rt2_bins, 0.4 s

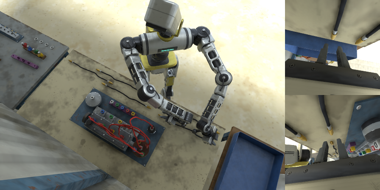R 409 -59 58, -41 -51 -76, 78 -62 0, 25. L 646 230 58, 42 50 -75, -77 64 0, 25. Base. Camera 695 -262 1176, -38 7 -92, 18 98 1

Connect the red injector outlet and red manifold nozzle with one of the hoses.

0 128 127 103 128 128 124 197 128 126 103 128 128 128 197 128 128 128
